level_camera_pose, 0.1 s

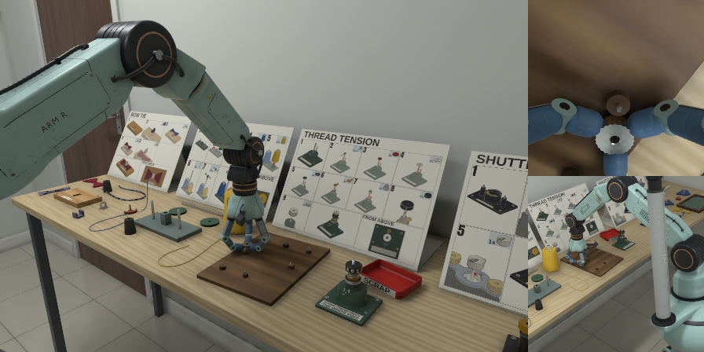R -53 447 883, 0 100 0, -82 0 57, 22, tips 0 -20 132, 16 9 131, -17 9 132. Camera 459, -1 28 96, 100 2 0
R487612471500600500418500557022t500500500i500500500m500500500

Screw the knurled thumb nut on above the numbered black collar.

R487610471500600500418500557007t500504498i494497497m505497497
